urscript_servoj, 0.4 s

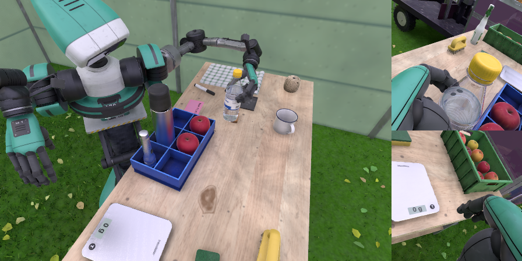R joints 125 62 -78 124 -93 95 -119, 440 -179 229, 0 0 -100, 100 0 0, 96, tips 15 -12 123, 21 106 124, 4 106 125, -13 107 122, -28 104 102. L joints 99 126 -77 108 150 -67 4, 337 444 198, 11 -83 -55, -99 -13 1, 52, tips 15 -12 124, 23 -78 125, 6 -80 125, -10 -43 56, -22 -42 51. Torso joints 204. Camera 925 27 707, -65 28 -71, 40 92 0
servoj([2.1864, 1.0857, -1.3547, 2.1612, -1.6296, 1.6515, -2.0769]) # right
rq_move(0) # right
set_thumb([0.015, -0.012, 0.123]) # right
set_index([0.021, 0.106, 0.124]) # right
set_middle([0.004, 0.106, 0.125]) # right
set_ring([-0.013, 0.107, 0.122]) # right
set_little([-0.028, 0.104, 0.102]) # right
servoj([1.7198, 2.1920, -1.3463, 1.8810, 2.6176, -1.1744, 0.0765]) # left
rq_move(116) # left
set_thumb([0.015, -0.012, 0.124]) # left
set_index([0.023, -0.078, 0.125]) # left
set_middle([0.006, -0.080, 0.125]) # left
set_ring([-0.010, -0.043, 0.056]) # left
set_little([-0.022, -0.042, 0.051]) # left
set_torso([0.204])

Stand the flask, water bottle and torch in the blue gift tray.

servoj([2.1844, 1.0873, -1.3559, 2.1627, -1.6313, 1.6495, -2.0770]) # right
servoj([1.8463, 2.2301, -1.2952, 1.9417, 2.6843, -1.4941, 0.0622]) # left
rq_move(156) # left
set_thumb([0.019, -0.044, 0.117]) # left
set_index([0.022, -0.062, 0.122]) # left
set_middle([0.006, -0.063, 0.121]) # left
set_ring([-0.010, -0.044, 0.056]) # left
